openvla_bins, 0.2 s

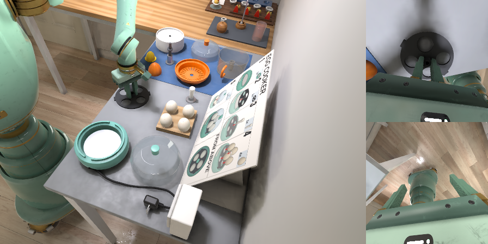R -531 185 526, -7 62 78, -74 49 -45, 110. L -198 -112 887, -7 62 78, -75 49 -45, 18. Base. Camera 1517, 7 -62 -78

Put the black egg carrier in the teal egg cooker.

128 128 128 128 128 128 255 128 128 129 128 128 128 0 128 128 128
